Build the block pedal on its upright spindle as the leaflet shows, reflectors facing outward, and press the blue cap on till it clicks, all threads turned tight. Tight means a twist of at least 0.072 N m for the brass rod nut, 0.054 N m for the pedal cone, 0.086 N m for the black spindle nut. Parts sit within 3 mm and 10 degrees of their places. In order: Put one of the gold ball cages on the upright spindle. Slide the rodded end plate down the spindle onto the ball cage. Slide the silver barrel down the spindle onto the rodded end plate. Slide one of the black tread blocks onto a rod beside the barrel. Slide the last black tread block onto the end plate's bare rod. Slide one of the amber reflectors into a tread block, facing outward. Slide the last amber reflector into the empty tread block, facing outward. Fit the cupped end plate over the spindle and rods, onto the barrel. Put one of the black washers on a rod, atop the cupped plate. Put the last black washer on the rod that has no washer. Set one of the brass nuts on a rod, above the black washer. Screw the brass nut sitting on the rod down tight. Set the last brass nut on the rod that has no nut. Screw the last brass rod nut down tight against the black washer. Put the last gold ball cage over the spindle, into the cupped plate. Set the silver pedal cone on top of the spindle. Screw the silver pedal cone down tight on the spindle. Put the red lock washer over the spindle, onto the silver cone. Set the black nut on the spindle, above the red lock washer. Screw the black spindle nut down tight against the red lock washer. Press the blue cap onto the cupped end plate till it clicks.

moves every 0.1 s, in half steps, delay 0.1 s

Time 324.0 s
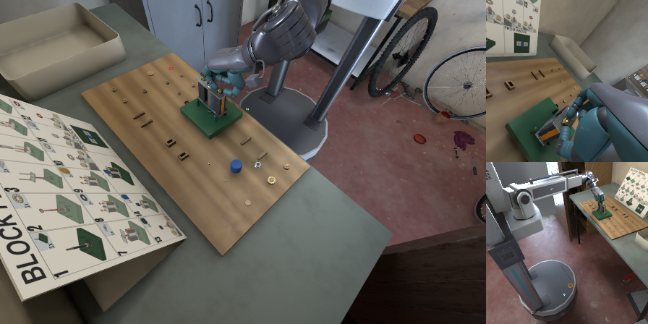C559 R493601358494600506411492546001t516532604i519563605m507532579r492530572l483530562e532549368

Rm500502504r500500504l500501503
R496502502502476498500t501501500m499504508r500501503l499501506
R496502502504436496500i499500500m499504506r500501503
R496502502506410494500i500499500m500502504r499501503
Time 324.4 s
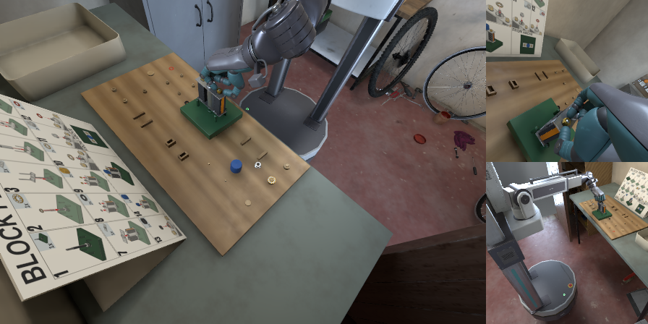C559 R492601358494600507404493526002t517532604i518564605m506536585r492531575l482531567e533549373

R496500502506402494500m500501502l500501504
R494500502504402494500t500503500i501496499
R496498500504402494500t500505500i501495499r500500501
R494498500502422496500
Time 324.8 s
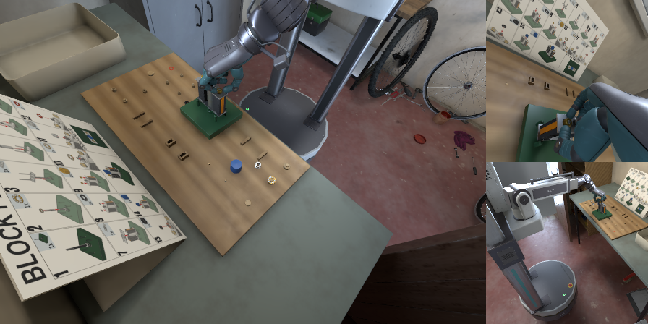C559 R492601358494600508410498457000t518535604i519561604m506536586r491531578l482532570e530548391

R494498500500452498500t500502500i499500500
R498500502498506500500t500501498i500497498m500500499r500500498
R500502502496560502500t500504496i501494496m500498496r500499496l501500497
R502502500494594506500t501506495i502491495l502499496
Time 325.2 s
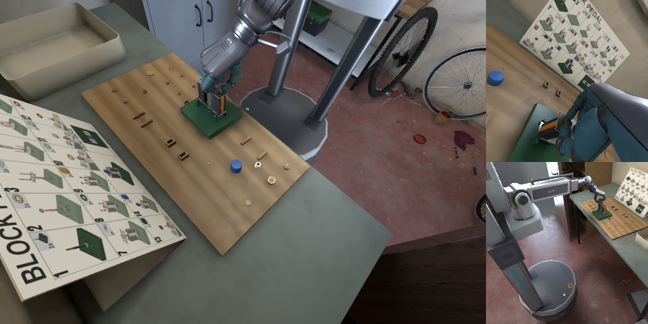C559 R492601358495600507410498457000t517536604i519560604m506536585r491531578l482532569e530547391

R502502500493604508500t501505497i501493496l501500497
R502500500493606508500t500502499i500497499m500501500r500500499l501500500
R502500500495604508500t500499501i499501501m500501502r500501502l499500503
R502500500498578506500i500502501
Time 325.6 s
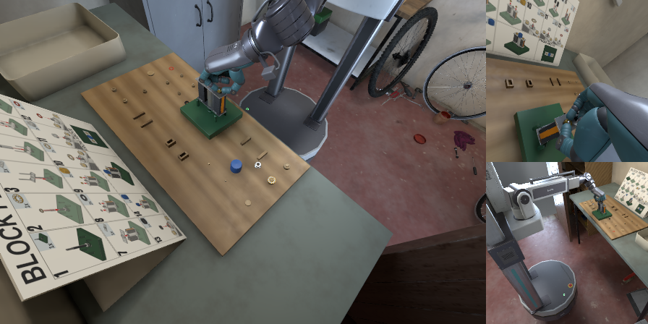C559 R492601358494600506405493530000t517536603i519559603m506535583r491531576l483531567e533549373

R500502500500538502500t500498501l499501502
Rt500498501i500502500l500501501
Rt500497500i499502500
Rt500499499i499501500
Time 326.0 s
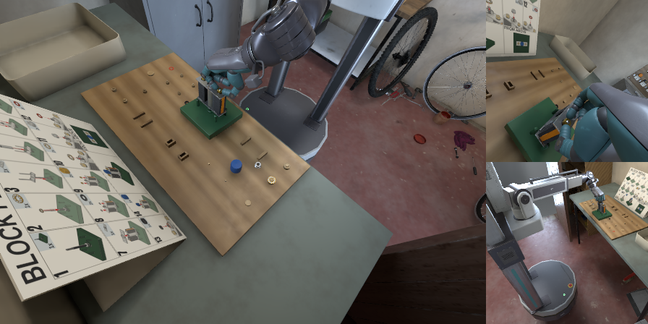C559 R493601358494600506412492546000t517534604i519561604m506536585r491532578l482532569e532550368

R498500500502476498500t500500499i499502501
R496500502504440496500
R496500502504414494500
R496500502504406494500
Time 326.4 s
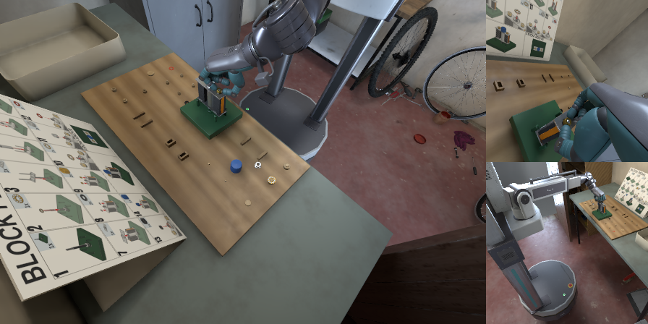C559 R492601358494600507401494511001t517534604i518563605m506536585r491532578l482532569e533549377

R496500500504404494500i500499500
R496498500504404494500
R494498500504404494500
R494498500502404494500
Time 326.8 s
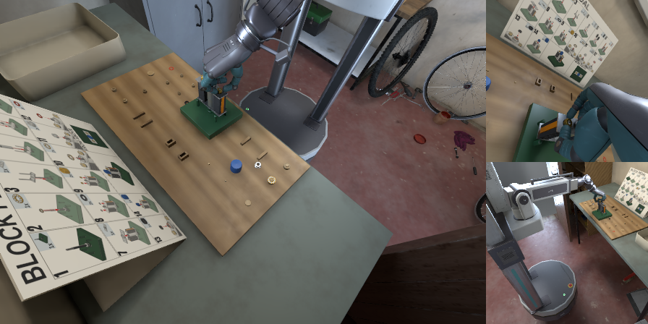C559 R492601358494599508417500445000t517534604i518562605m506536585r491532578l482532569e528547393

R494498500500428496500
R494498500498466498500m500500501l500500501
hold
Rt500499500i500501500m500501502
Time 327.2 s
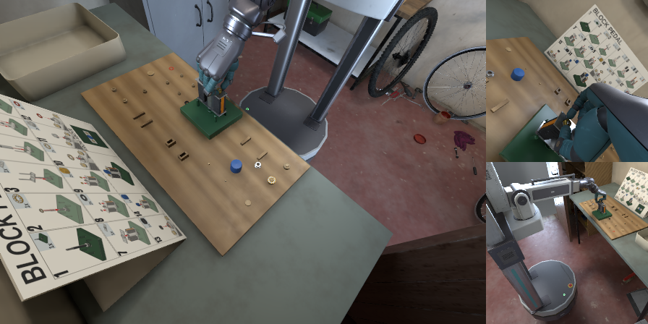C559 R491601358494600507439501421000t517534604i518562605m506536586r491532578l482532569e523547399

Rt500500501i500499500l500501501
Rt500504500i501496499
R496500502500502500500t500505500
Ri501495499
Rt500500499i500499499
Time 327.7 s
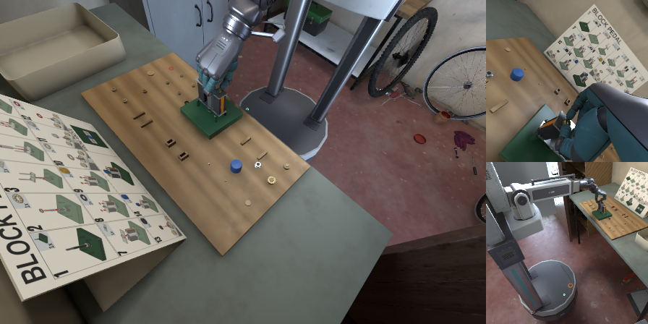C559 R491601358494600506438501421000t517536604i519559604m506537587r491532578l481532570e523547399

Rt501503497i501496497m500499497r500499497l501499498
R498502500t501506496i501493496m500498496r500499496l502499496
Rt501507496i501493496m500498496r500499496
Rt500508496i501492496m500498496r500499496l502500496
Rm500498496r500499496l502500496
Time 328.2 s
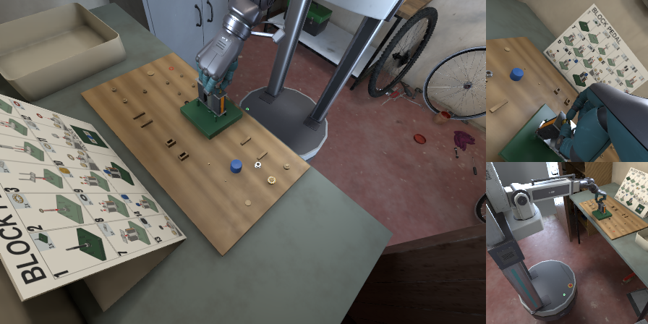C559 R491601358494600506438501422000t518536603i519558603m506535583r491531575l483531566e523547399

Rt501514492i502488493m500498496r500499496
Rt502520487i503484489m500499496r500499496l501499496
R498502500500502500500t502520486i503484489m500499496r500499496l500499496
R498502500500506500500t502521485i502483488m500499496r500499496
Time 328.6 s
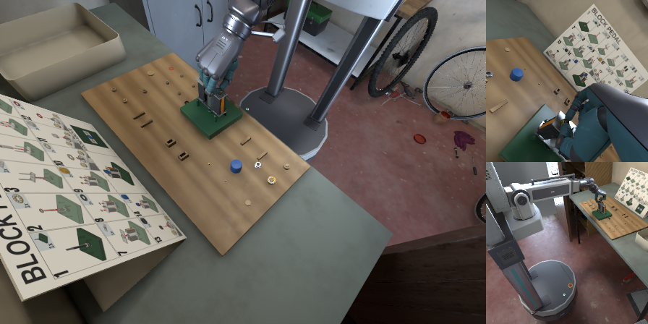C559 R491601358494600506438501422000t518537604i521557603m507533578r492529571l484531561e523546399

R498504500500512500500m500499496r500499496l500500497
R498504500500516500500m500499496r500500496
R500504502498534502500m500500496r500500496
R500504502498562504500
